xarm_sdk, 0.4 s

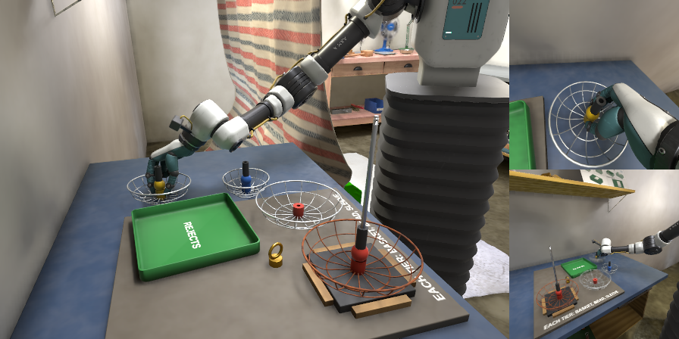R 438 -689 888, 37 -5 -93, -13 -99 0, 16, tips 14 29 124, 24 61 125, 6 59 125, -10 43 56, -22 41 51. Base. Camera 1127 -207 1290, -87 -29 -40, -31 95 -2
arm.set_servo_cartesian([438.1, -688.6, 888.0, 179.9, -22.1, -7.6])
arm.set_gripper_position(143)
arm.move_thumb(14.4, 28.5, 124.2)
arm.move_index(23.8, 60.6, 124.9)
arm.move_middle(6.4, 58.7, 125.5)
arm.move_ring(-10.2, 43.1, 55.9)
arm.move_little(-22.0, 41.5, 50.9)
base.move(0.0, 0.0, 0.0)

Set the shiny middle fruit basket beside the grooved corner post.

arm.set_servo_cartesian([438.3, -687.8, 883.2, 180.0, -21.9, -7.9])
arm.set_gripper_position(175)
arm.move_thumb(14.3, 25.9, 124.3)
arm.move_index(23.9, 63.9, 124.9)
arm.move_middle(6.6, 61.7, 125.5)
arm.move_ring(-10.7, 42.8, 55.4)
arm.move_little(-21.4, 41.0, 51.2)
base.move(-0.1, 0.0, 0.0)
